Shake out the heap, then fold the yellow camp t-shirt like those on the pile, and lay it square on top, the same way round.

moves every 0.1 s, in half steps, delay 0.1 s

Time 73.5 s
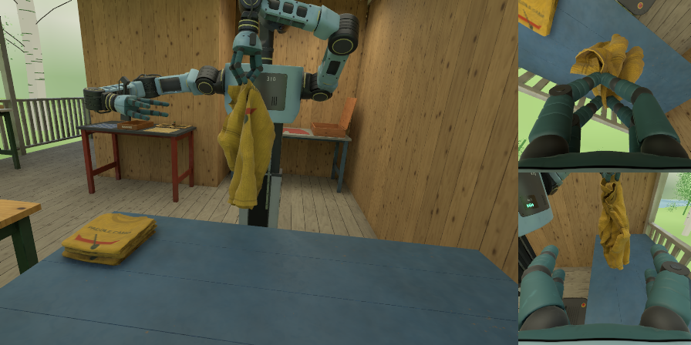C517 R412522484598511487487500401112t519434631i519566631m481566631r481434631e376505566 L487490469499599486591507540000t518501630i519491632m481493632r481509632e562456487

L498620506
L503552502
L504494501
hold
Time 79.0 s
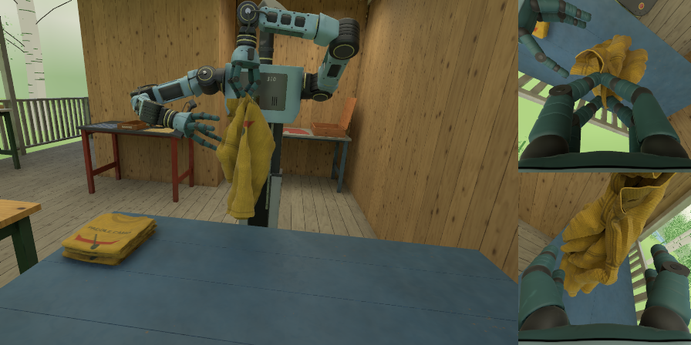C517 R463536466595523480499437422112t519434631i519566631m481566631r481434631e380517546 L486504470499599486591507540000t518501630i519491632m481493632r481509632e563459485

R461508497498518499500
hold
hold
hold
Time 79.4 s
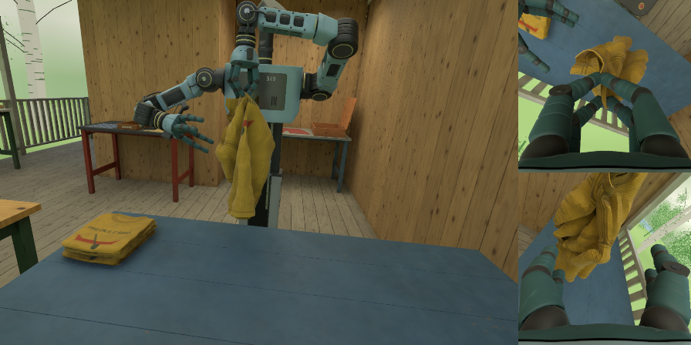C517 R455538465592522469490437423112t519434631i519566631m481566631r481434631e383526555 L486504471499599486591507540000t518501630i519491632m481493632r481509632e562459485

hold
hold
hold
R504496505
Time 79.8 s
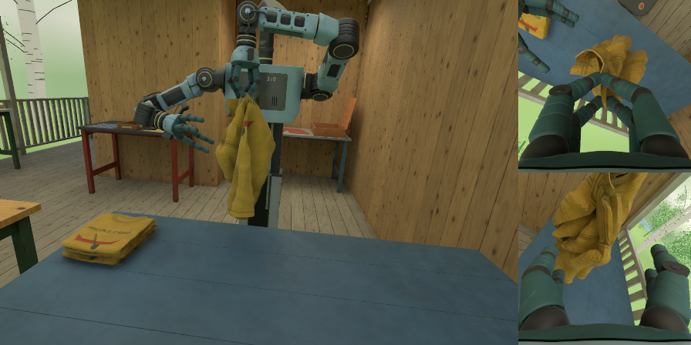C517 R456538464592522469489437423112t519434631i519566631m481566631r481434631e383526555 L486504470499599486591507540000t518501630i519491632m481493632r481509632e562459485

hold
hold
hold
R502498504
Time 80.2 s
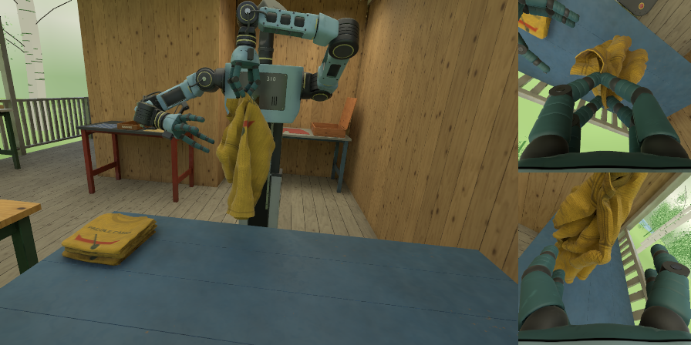C517 R456537465592522469489437423112t519434631i519566631m481566631r481434631e383526555 L486504470499599486591507540000t518501630i519491632m481493632r481509632e562459485

hold
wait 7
R506500502t500509500i500491500m500491500r500509500
R509500501t500512500i500488500m500488500r500512500
R513500499t500511500i500489500m500489500r500511500
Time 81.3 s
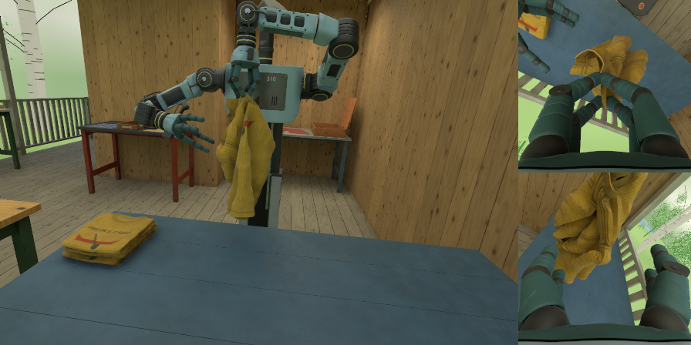C517 R456537465593522469490437423112t519436631i519565631m481565631r481435631e383526555 L486504470499599486591507540000t518501630i519491632m481493632r481509632e562459485

R518502498t500511499i500490499m500490499r500510499
R519502497t500511500i500489500m500489500r500511500
R521502498t500511500i500489500m500489500r500511500
R521502498t500512500i500488500m500488500r500512500
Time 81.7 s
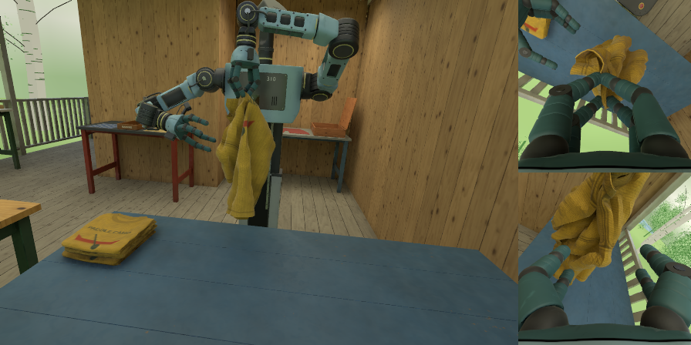C517 R458538464593522469490437423083t519451631i519551631m481551631r481449631e383527554 L486504470499599486591507540000t518501630i519491632m481493632r481509632e562459485

R520502499t500512500i500489500m500489500r500511500
R518502498t500512500i500489500m500489500r500511500
R519500497t500505500i500488500m500488500r500512500
R519500497t500505500i500495500m500495500r500505500
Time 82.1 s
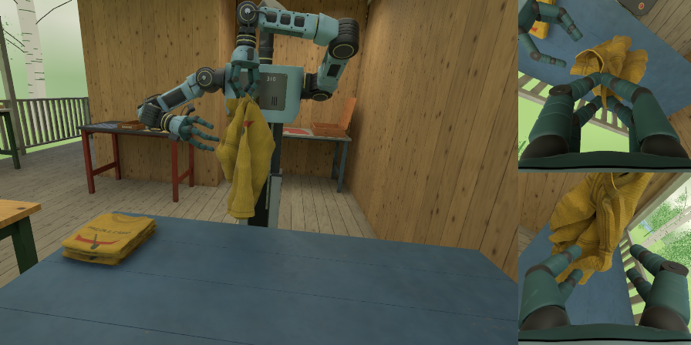C517 R462539463593522469490437423056t519465631i519538631m481538631r481462631e384528552 L486504470499599486591507540000t518501630i519491632m481493632r481509632e562459485

R521502498t500503500i500495500m500495500r500505500
R521502498t500505499i500494499m500494499r500506499
R519502497t500513497i500481495m500481495r500519495
R518502498t500505499i500492498m500492498r500508498
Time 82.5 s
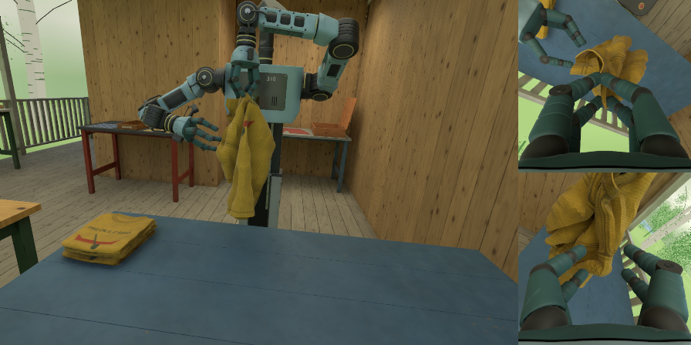C517 R465539462593522469489437423044t519470631i519531631m481531631r481469631e386530550 L486504470499599486591507540000t518501630i519491632m481493632r481509632e562459485

R518502498t500497501i500503501m500503501r500497501
R520502499i500509502r500491502
R521502498t500495501m500507502
R519502497
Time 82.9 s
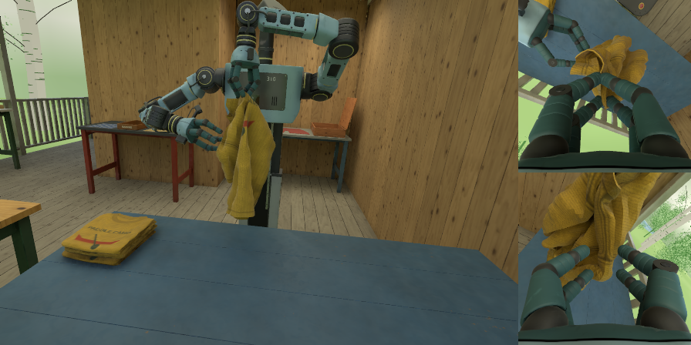C517 R468540461593522469490437423037t519473631i519526631m481526631r481474631e387531549 L486504470499599486591507540000t518501630i519491632m481493632r481509632e562459485

R519502497
R521502498
R520502499
R518500498
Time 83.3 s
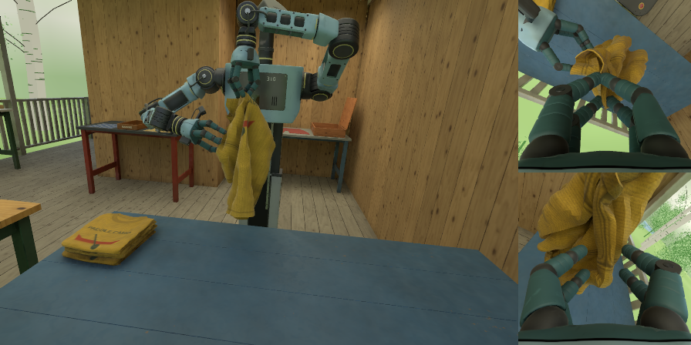C517 R471540460593522469489437423042t519471631i519529631m481528631r481471631e388533547 L486504470499599486591507540000t518501630i519491632m481493632r481509632e562459485

R516500499
R513500499
R510500500
hold
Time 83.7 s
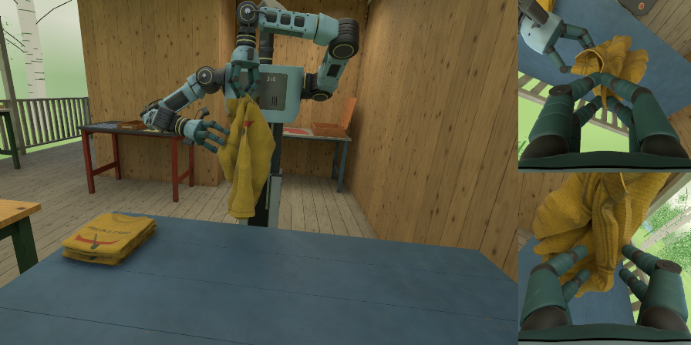C517 R474541460593522469489437423042t519471631i519529631m481528631r481471631e389534545 L486504470499599486591507540000t518501630i519491632m481493632r481509632e562459485

hold
R503500502
Rt500505500i500495500m500495500r500505500
hold
Rt500505500m500495500
Rt500505500i500495500m500494500r500505500
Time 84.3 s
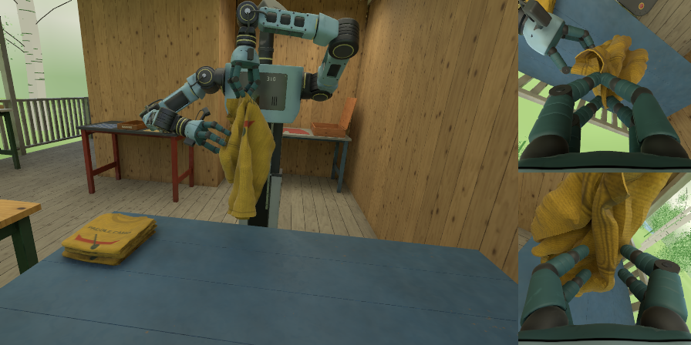C517 R475541459593522469489437423036t519474631i519526631m481526631r481474631e389534545 L486504470499599486591507540000t518501630i519491632m481493632r481509632e562459485

Rt500505500i500495500m500495500r500505500
Rt500505500m500495500
Rt500505500i500496500m500495500r500504500
Rt500505500i500496500m500495500r500504500
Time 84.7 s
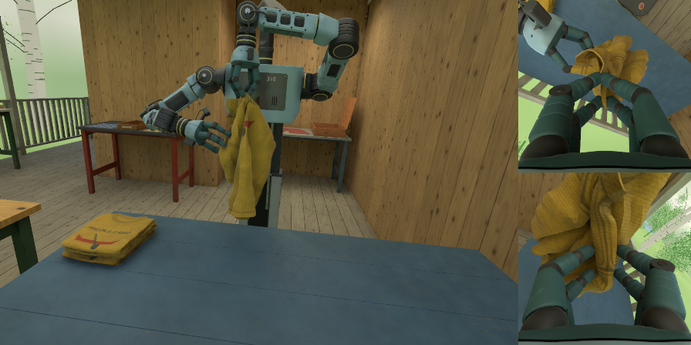C517 R475541459593522469489437423025t519480631i519521631m481520631r481479631e389534545 L486504470499599486591507540000t518501630i519491632m481493632r481509632e562459485

Rt500505500i500496500m500495500r500504500
Rt500505500i500496500m500495500r500504500
Rt500505500i500496500m500495500r500504500
Rt500505500i500496500m500495500r500504500
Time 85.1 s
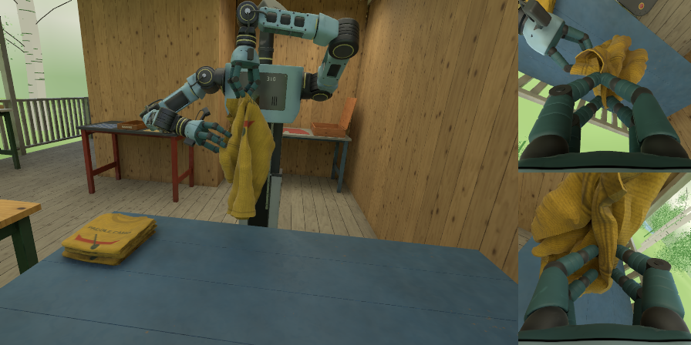C517 R474541459593522469489437423015t519486631i519517631m481515631r481483631e389534545 L486504470499599486591507540000t518501630i519491632m481493632r481509632e562459485

Rt500505500i500496500m500495500r500504500
Rt500505500i500496500m500495500r500504500
Rt500505500i500496500m500494500r500504500
Rt500505500i500496500m500494500r500504500
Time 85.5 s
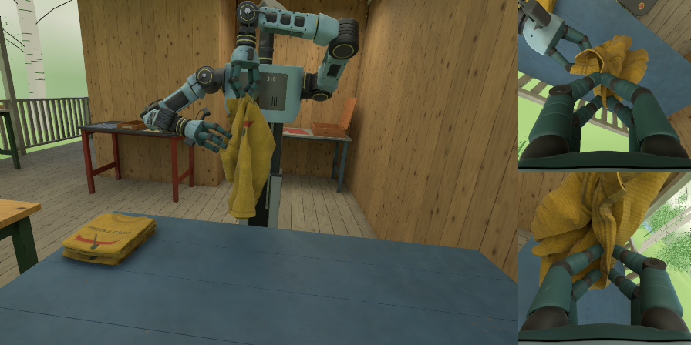C517 R474541459593522469489437423005t519492631i519513631m481509631r481487631e389534545 L486504470499599486591507540000t518501630i519491632m481493632r481509632e562459485

Rt500505500i500501500m500494500r500499500
Rt500506500m500494500
Rt500512493i500481491m500481489r500519491
Rt500523485i500463478m500467475r500536478
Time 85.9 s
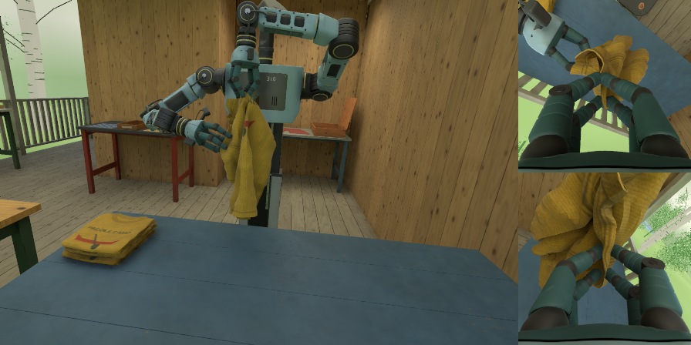C517 R474541459593522469489437423001t519496632i519513632m481504632r481487631e389534545 L486504470499599486591507540000t518501630i519491632m481493632r481509632e562459485

Rt500530475i500453462m500458459r500547462
Rt500531476i500454463r500546463
Ri500455463
hold
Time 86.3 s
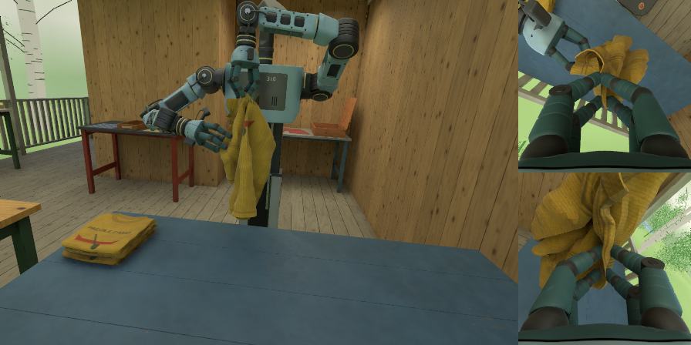C517 R474541459593522469489437423000t519497631i519511631m481504632r481488631e389534545 L486504470499599486591507540000t518501630i519491632m481493632r481509632e562459485

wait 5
R503500500
hold
hold
hold
R502498504
L505498503
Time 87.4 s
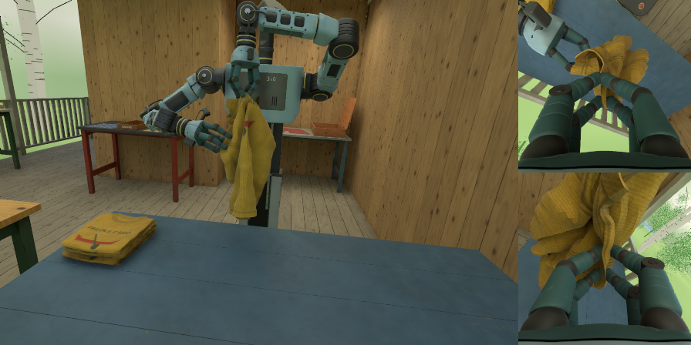C517 R475541459593522469490437423000t519497631i519511631m481504632r481489631e390534545 L486504470499599486591507540000t518501630i519491632m481493632r481509632e562459485

R497492505505502503500 L510498502499502504500
R489488505511504508500 L519500501499502509500
R482478509518506513500 L530500499498502513500
R476470510526508516500 L540500499497504518500
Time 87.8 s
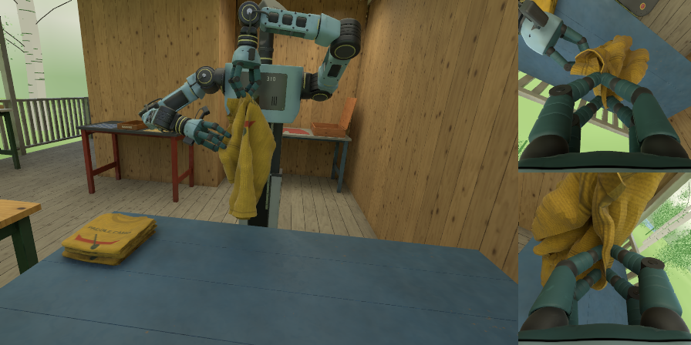C517 R473540459592525469490439422000t519497631i519511631m481504632r481489631e388532545 L487504470496599486591509540000t518501630i519491632m481493632r481509632e565459485

R474464513529510518500 L543500498498504520500
R474462513531512519500 L543500498500504522500
R476460513531510519500 L538502497500504522500
R478458511531510519500t500530477 L536502498500504522500
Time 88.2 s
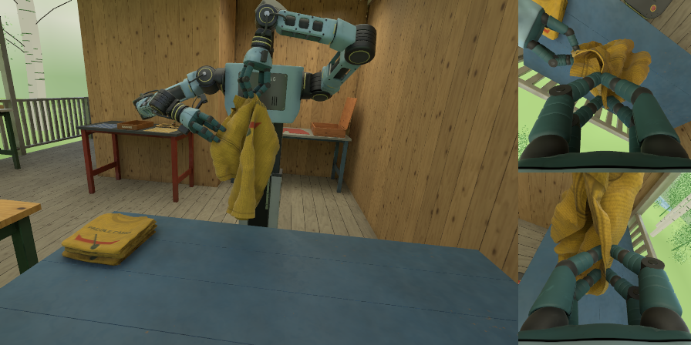C517 R468535461586539469491452413000t518497631i519512631m481504632r481489631e383522544 L493504469484598485590521537000t519501630i519491632m481493632r481509632e577463485

R480456511531510519500 L533504498500504522500
R483456510531510519500 L532504500498504520500e562524516
R486454512531510519500 L529504501498504520500e558524518
R489452512530512521500 L524504500498504520500
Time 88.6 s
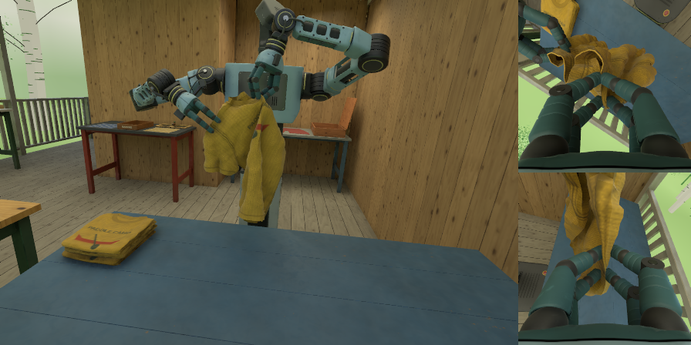C517 R464528463579555473489468406000t518497631i519512631m481504632r481489631e381515541 L499505469471594485588533535000t519501630i519491632m481493632r481509632e589468487

R492450511530512521500 L519504501500504522500
R495450511528510519500 L516506501500502522500
R499448509525510520500 L512506501498502523500
R500448510520508524500 L509506501498502523500
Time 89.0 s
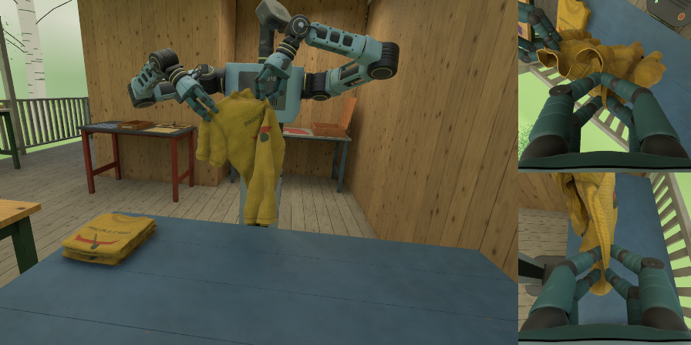C517 R462519465570569479486484402000t518497631i519512631m481504632r481489631e382511533 L502506468458589485583545533000t519501630i519491632m481493632r481509632e599473490

R505444511513506531500 L506508502497504525500
R506442512505504535500 L504512501497502525500
R508440513501502537500 L503514500496502527500
R508438513499502536500 L503516500496502527500
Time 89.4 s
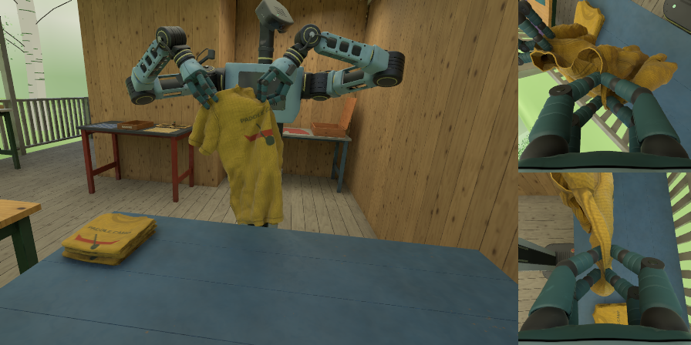C517 R462510466556581483483491402000t518497631i519512631m481504632r481489631e386506522 L503507468445582484576557531000t519501630i519491632m481493632r481509632e606479494

R509434511498502538500e542434439 L501520498496502527500
R511432512498502538500 L501522498498502528500
R514430512500502539500m500458460e541406458 L500524497499502526500
R515432513501502537500e541394473 L500526497499502526500
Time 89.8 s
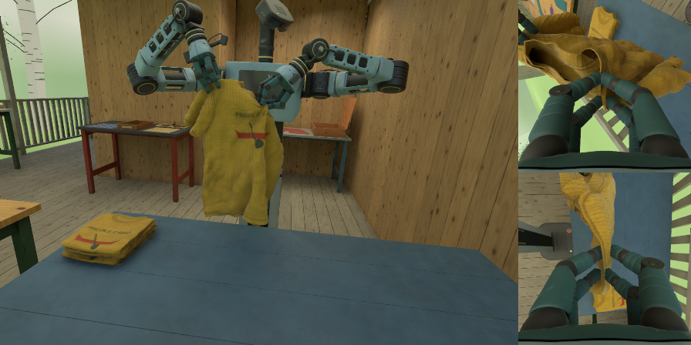C517 R463498468535592482485487402000t518497631i519512631m481504632r481489631e393495511 L502510467432571484566570529000t519501630i519491632m481492632r481508632e612484499

R516432511499504533500e541396483 L498524496498502523500
R514436512499502529500e541408490 L497520498497502522500
R510448510498502523500e535430495 L498518499499500516500
R506462509499502516500e527450499 L500516500499500512500
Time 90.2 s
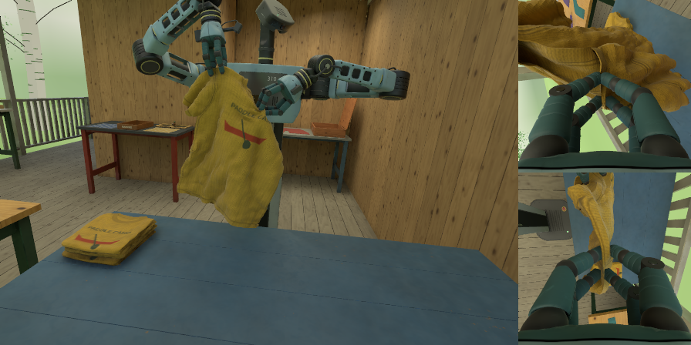C517 R466487469514597482487484402000t518497631i519512631m481504632r481489631e401477506 L502514466421560484555579527000t519501630i519491632m481492632r481508632e616491502

R501476506e516472501
R498486503499500502500e506486502 Lr500457461
hold
L502504501501498498500
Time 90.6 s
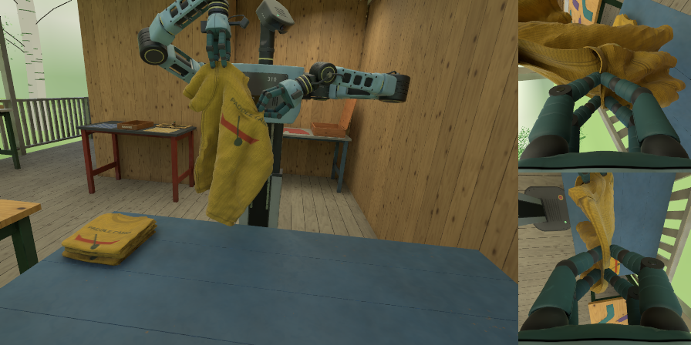C517 R467483470506598482487483402000t518497631i519511631m481504632r481489631e405470506 L501515466418555484550583526000t519501630i519491632m481490633r481506632e617493504

hold
hold
hold
hold
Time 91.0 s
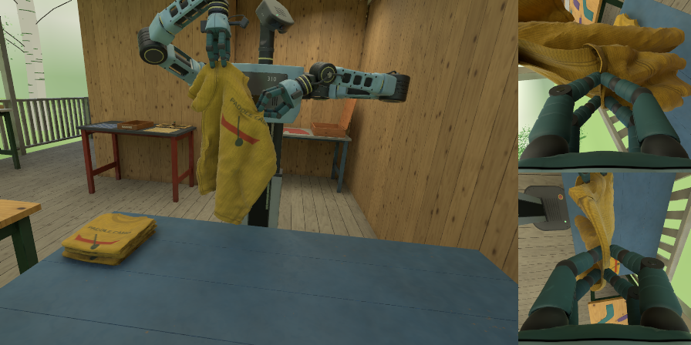C517 R467483470505598482487483402000t518497631i519511631m481504632r481489631e405470506 L501515466418554484549583526000t519501630i519491632m481490633r481506632e617493504

hold
hold
hold
hold
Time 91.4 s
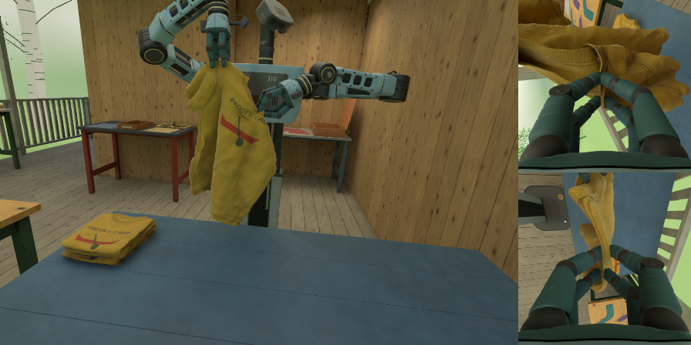C517 R467483470505598482487483402000t518497631i519511631m481504632r481489631e405470506 L501515466418554484549583526000t519501630i519491632m481490633r481506632e617493504

hold
hold
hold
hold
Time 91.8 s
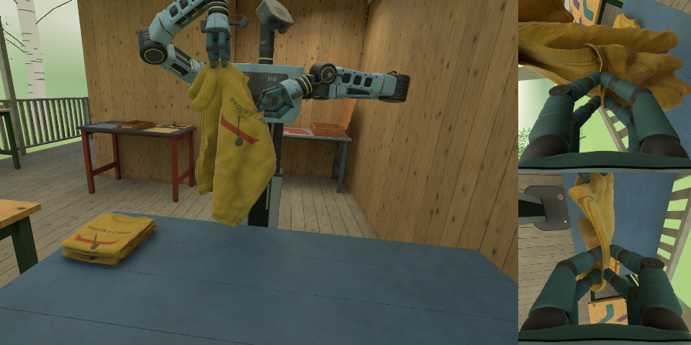C517 R467483470505598482487483402000t518497631i519511631m481504632r481489631e405470506 L501515466418554484549583526000t519501630i519491632m481490633r481506632e617493504

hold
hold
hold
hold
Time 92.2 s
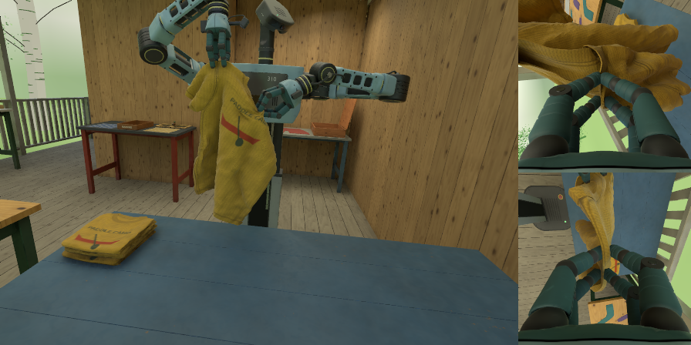C517 R467483470505598482487483402000t518497631i519511631m481504632r481489631e405470506 L501515466418554484549583526000t519501630i519491632m481490633r481506632e617493504

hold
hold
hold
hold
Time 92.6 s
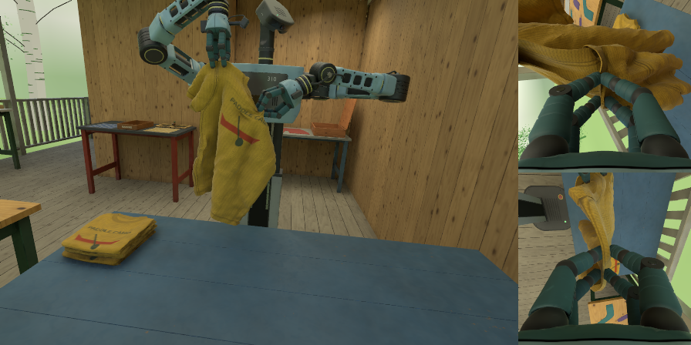C517 R467483470505598482487483402000t518497631i519511631m481504632r481489631e405470506 L501515466418554484549583526000t519501630i519491632m481490633r481506631e617493504

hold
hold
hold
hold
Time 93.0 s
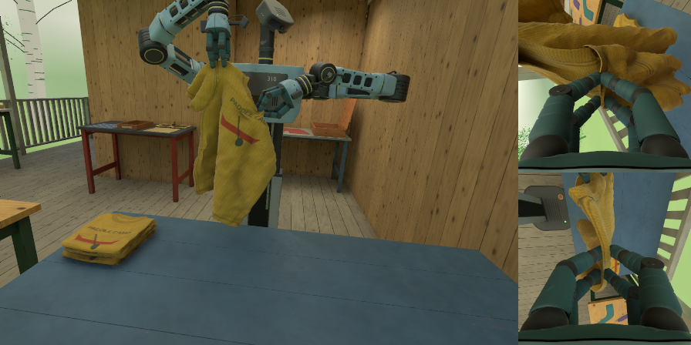C517 R467483470505598482487483402000t518497631i519511631m481504632r481489631e405470506 L501515466418554484549583526000t519501630i519491632m481490633r481506631e617493504

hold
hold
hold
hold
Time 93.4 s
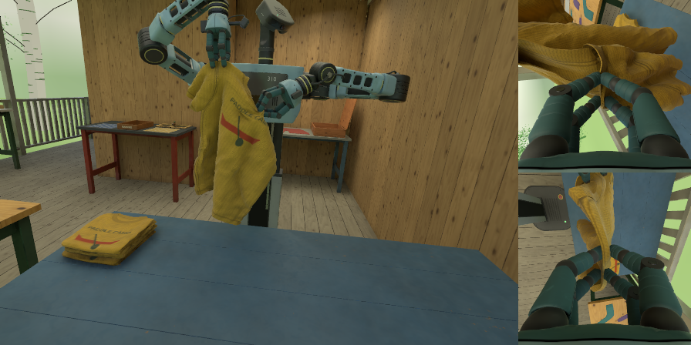C517 R467483470505598482487483402000t518497631i519511631m481504632r481489631e405470506 L501515466418554484549583526000t519501630i519491632m481490633r481506631e617493504

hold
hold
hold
L500506503
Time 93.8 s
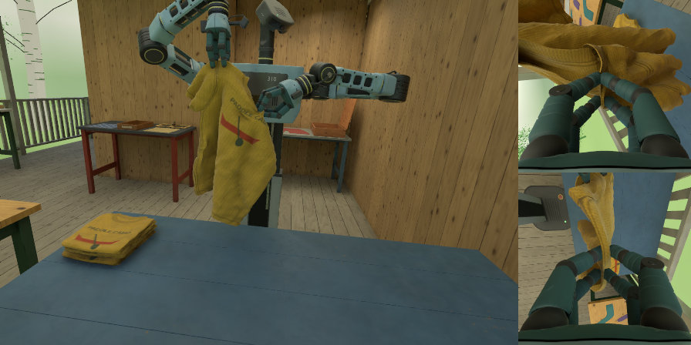C517 R467483470505598482487483402000t518497631i519511631m481504632r481489631e405470506 L501515466418554484549583526000t519501630i519491632m481490633r481506631e617493504

L492506504
L479508505
L465510505
L454512507e469490461
